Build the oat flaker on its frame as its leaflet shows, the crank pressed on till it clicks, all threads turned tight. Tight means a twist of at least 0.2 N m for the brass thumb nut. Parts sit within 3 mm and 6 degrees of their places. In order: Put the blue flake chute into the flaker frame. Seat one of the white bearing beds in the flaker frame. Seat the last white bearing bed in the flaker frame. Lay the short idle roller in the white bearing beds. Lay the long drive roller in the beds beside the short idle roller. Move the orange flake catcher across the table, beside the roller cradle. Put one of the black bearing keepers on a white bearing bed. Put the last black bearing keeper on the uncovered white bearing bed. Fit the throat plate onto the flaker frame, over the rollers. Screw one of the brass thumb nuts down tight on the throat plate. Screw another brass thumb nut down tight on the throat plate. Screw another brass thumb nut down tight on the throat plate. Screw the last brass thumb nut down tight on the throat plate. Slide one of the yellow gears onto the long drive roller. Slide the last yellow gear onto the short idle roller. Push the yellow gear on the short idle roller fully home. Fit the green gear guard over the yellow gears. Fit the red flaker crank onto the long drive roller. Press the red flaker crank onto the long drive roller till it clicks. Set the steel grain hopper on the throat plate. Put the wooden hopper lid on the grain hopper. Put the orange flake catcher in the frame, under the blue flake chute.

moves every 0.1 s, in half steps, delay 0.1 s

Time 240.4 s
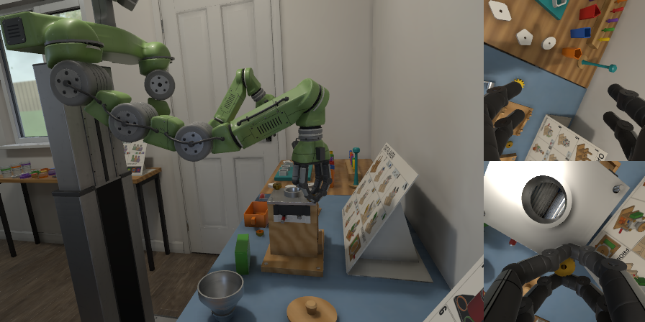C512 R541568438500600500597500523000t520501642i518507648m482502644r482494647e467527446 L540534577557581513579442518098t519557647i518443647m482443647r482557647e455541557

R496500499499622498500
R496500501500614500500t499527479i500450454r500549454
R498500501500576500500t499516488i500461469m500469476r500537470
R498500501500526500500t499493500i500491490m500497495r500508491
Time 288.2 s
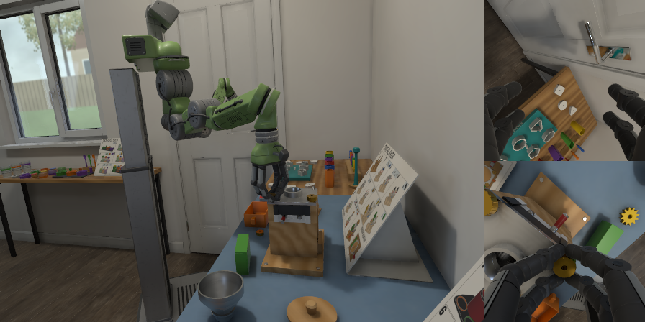C512 R515568445502600500411501455000t519494647i518508647m482507647r482493647e467512507 L502534728544581539560441554098t519557647i518443647m482443647r482557647e437542670

Rt500527483i500464475m500463474r500536474
R498496501500502500500t500527482i500463473m500462472r500537473
R498496501500530500500t499524484i500465475m500465474r500535475e502514499 Le500498500
R498496501500576500500
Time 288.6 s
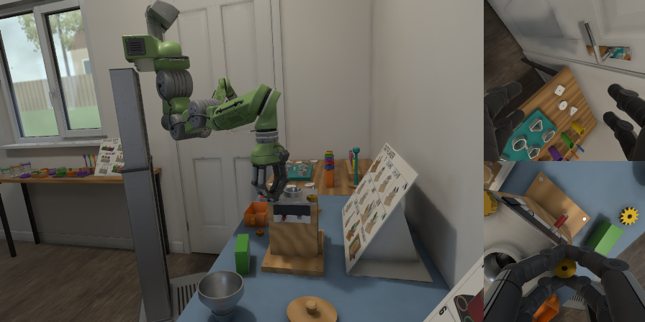C512 R515568445501600500410501456000t519497645i518504645m482503645r482496645e467512507 L502534728544581539560441554098t519557647i518443647m482443647r482557647e437542670

R498496501501610498500i500466476
R498496501501622498500t499527481i500462471m500462470r500537471
R498498501502624499500t499530477i500458465m500458463r500541465
R498498501502624499500t499533474i500455460m500455458r500544460
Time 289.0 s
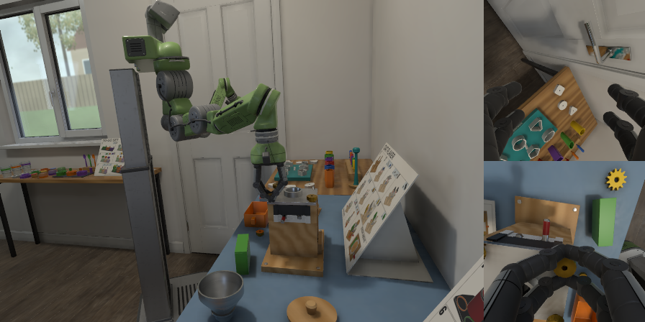C512 R515568445502600500402502521000t519497645i518504645m482504646r482497645e468518506 L502534728544581539560441554098t519557647i518443647m482443647r482557647e437542670

R498496501502624499500
R499496502502624499500
R499498502502624499500
R499498502502624499500
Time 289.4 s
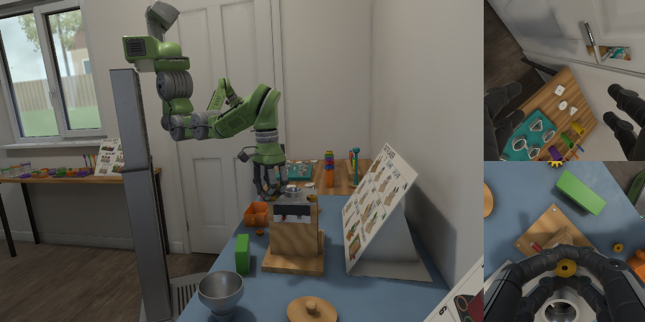C512 R515568445502600499455501589000t519498645i518504645m482504646r482498644e468523505 L502534728544581539560441554098t519557647i518443647m482443647r482557647e437542670

R499496502502624499500
R499496502504624499500r500543461
R499498502504622499500m500454457e501510496
R498498501502622499500
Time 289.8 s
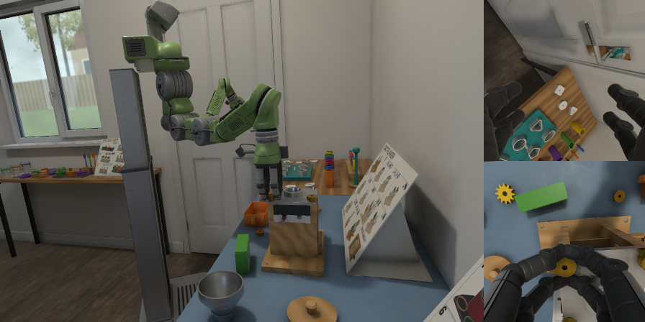C512 R515568445501600499541500591000t519497645i518504645m482505646r482498644e469527504 L502534728544581539560441554098t519557647i518443647m482443647r482557647e437542670

R499498502502624499500e501506498
R499496502502624499500
R498496501502624499500e504502499
R498496501502624499500e502498499
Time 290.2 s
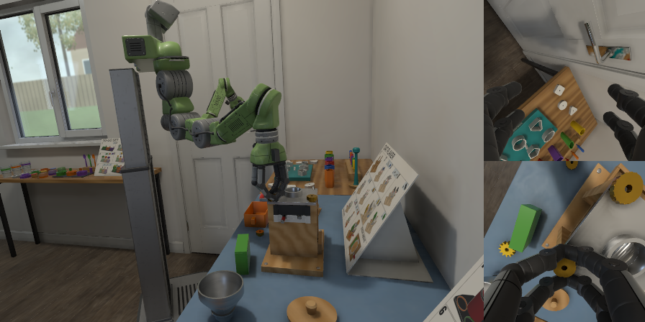C512 R515568445501600500597499526000t519497645i518503645m482504646r482499644e469529504 L502534728544581539560441554098t519557647i518443647m482443647r482557647e437541670

R499496502502624499500e502496501
R498498501502622499500e500498500
R498498501501624498500r500542462e502500499
R498496501501624498500e500500500
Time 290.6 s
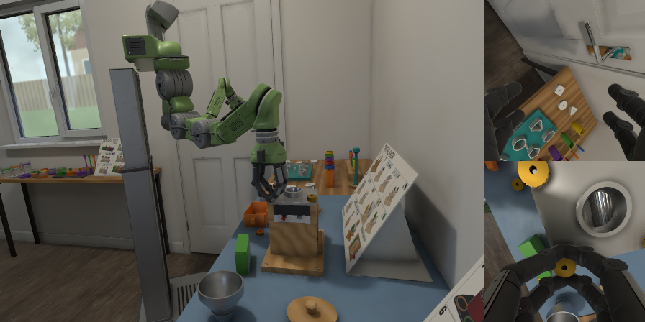C512 R515568445501600500581499442000t519496645i518504645m482505647r482499644e470529504 L502534728544581539560441554098t519557647i518443647m482443647r482557647e437541670

R498496501502624499500m500452456
R498498501502624499500m500452455
R499498502500600500500t499531478i500460466m500456462r500538468
R499496502500554500500t499512491i500480486m500476483r500517488
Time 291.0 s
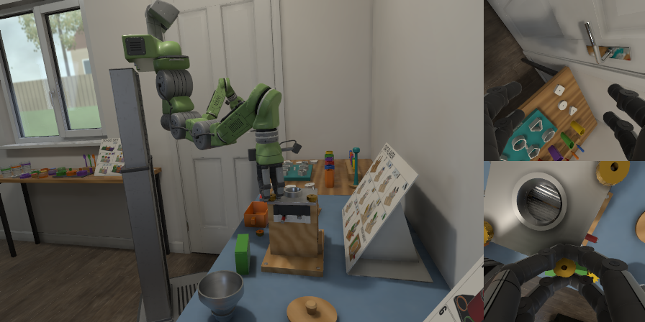C512 R515568445502600500506500400000t519496646i518504645m482507648r482499644e470531503 L502534728544581539560441554098t519557647i518443647m482443647r482557647e437541670

R499496502500496500500t499488500i500509499m500506497r500487501
R498498501500440500500t499479501i500521501m500518499r500475503
R499496502498406501500i500521503
R499498502498394501500i500516502r500481503
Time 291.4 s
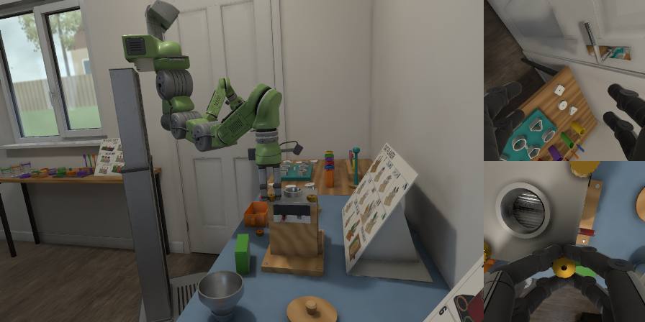C512 R515568445501600500500500400008t518486645i518510644m482512645r482491644e470531503 L502534728544581539560441554098t519557647i518443647m482443647r482557647e437541670

R499498502498394501500i500507501r500493501
R496498501500394500500i500502500
R496498501500394500500
R496498501498396501500r500501500
